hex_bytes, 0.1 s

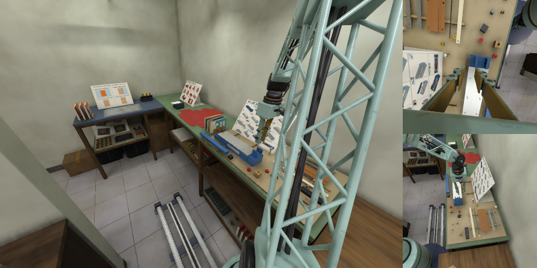R 370 472 701, -1 100 1, -85 0 -53, 33. Base. Camera 648, 0 53 85, 100 0 0

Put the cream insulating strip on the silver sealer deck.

9187BB80F800800800D06800800800
